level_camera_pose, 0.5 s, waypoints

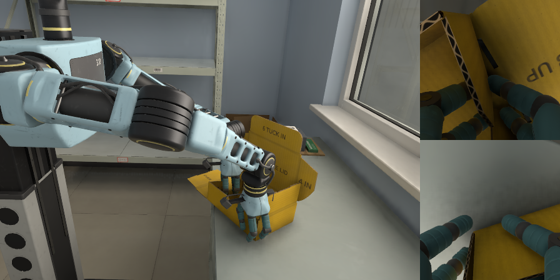R 133 523 623, 4 100 9, -29 -7 95, 27, tips 18 -24 131, 19 19 131, -19 24 131, -19 -25 131. L 86 533 823, 4 100 1, -6 -1 100, 0, tips 19 4 130, 19 -9 130, -19 -2 130, -19 18 132. Base. Camera 1331, 1 38 92, 100 -3 0
R533631406504600509471493595027t500500500i500500500m500500500r500500500 L521633456504600501494499600000t500500500i500500500m500500500r500500500 B500500500

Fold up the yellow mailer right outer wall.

R534631408506600500472502596043t500499500i500515500m500501500 L521636455504600500500500600000t500487493i500522489m500517489r500470487 B499500501
